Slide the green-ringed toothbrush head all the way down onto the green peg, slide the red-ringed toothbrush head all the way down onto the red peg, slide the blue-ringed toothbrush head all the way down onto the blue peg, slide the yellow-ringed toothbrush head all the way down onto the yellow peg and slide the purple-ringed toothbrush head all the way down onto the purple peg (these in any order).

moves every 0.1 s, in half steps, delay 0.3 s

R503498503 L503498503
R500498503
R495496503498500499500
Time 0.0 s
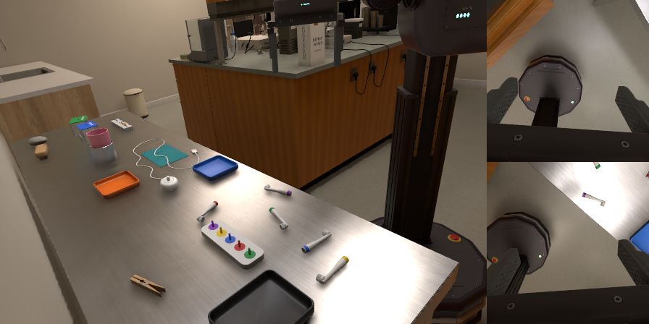C526 R529534413500600500401500511110e540453488 L615534381500600500401500511110e678463424

R485496508496498499500 L505500504
R476496513493498496500
R464496517490498494500
R455500522488496492500
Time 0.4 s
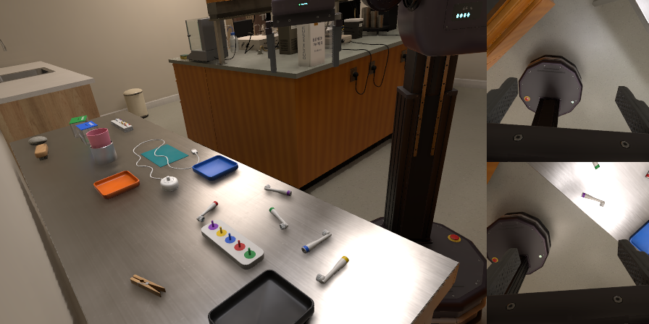C526 R528534413501600499401501510110e540453488 L615534381500600500401500511110e678463424

R450506525488494492500
R447512528487490491500e474538533
R448520530483488489500e470550535
R453530531482486487500e470556535
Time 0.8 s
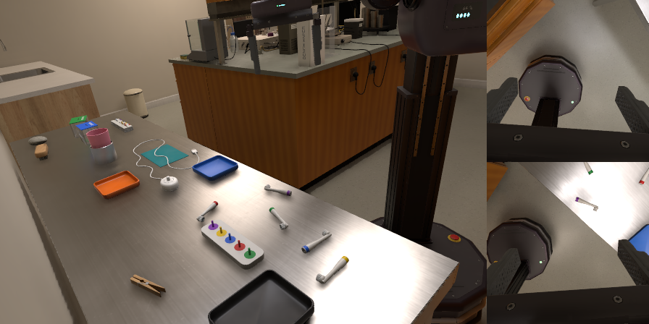C526 R519534417506599491400507507110e537456495 L615534381500600500401500511110e678463424

R458540527482484490500e473560529
R468550522482480490500e472566521
R477560515481476489500e473570514
R488566505481474492500e475572505
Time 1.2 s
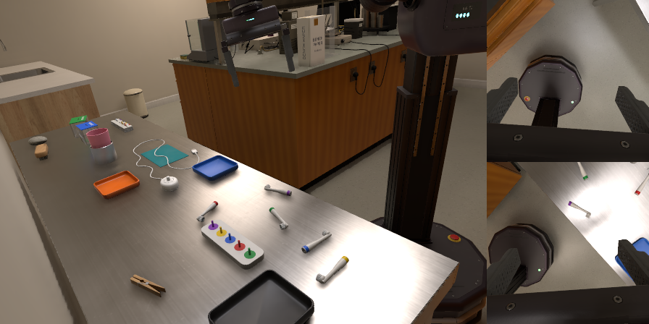C526 R507540423516597480401516496110e531467504 L615534381500600500401500511110e678463424

R500568497481472494500e477574496 L503500503
R510566488481468494500e479572485
R517564480483466496500e481566476
R524560475483466499500e486560467
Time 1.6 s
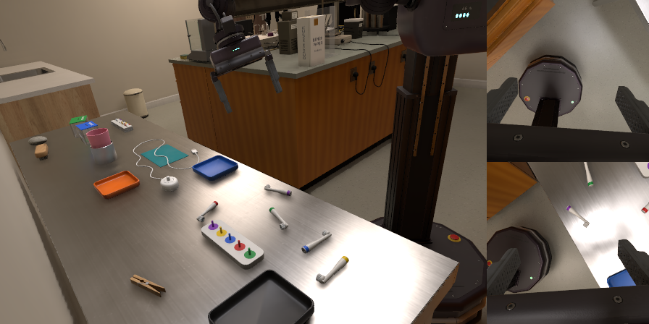C526 R502554425528591470406521475110e525481508 L615534381500600500401500511110e678463424

R527552471484466500500e487554463
R527542468483468501500e491544461
R527534468485470503500
R525526471488472505500
